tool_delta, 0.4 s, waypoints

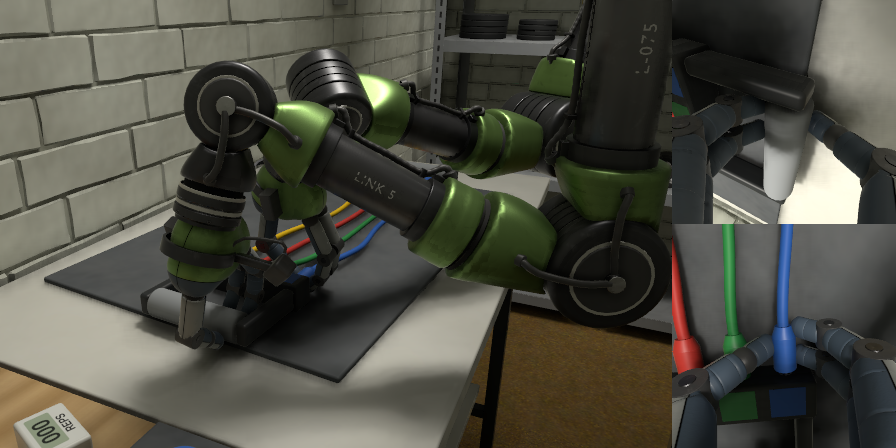R -37 319 654, 15 98 14, 89 -8 -45, 10, tips 0 -14 143, 12 13 146, -12 12 145. L -113 319 541, 3 91 42, -45 39 -81, 27, tips 0 25 144, 12 -19 145, -12 -19 145. Base. Camera 349, 0 36 93, 100 -1 0

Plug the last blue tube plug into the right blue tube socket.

R500500500499500500509t500495500i500505500m500503500 L500500500500500500485t500461480i500527487m500529487 B500500500
